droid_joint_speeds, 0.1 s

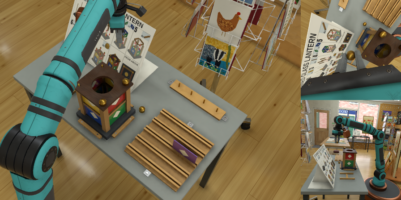R joints -18 9 72 -2 98 -112, 709 202 296, 3 -3 -100, -77 -64 0, 24. Camera 78 -397 1172, 46 32 -83, 62 -78 4

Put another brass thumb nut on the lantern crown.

[-0.16, -0.33, 0.49, 0.00, -0.22, -1.07, 1.00]
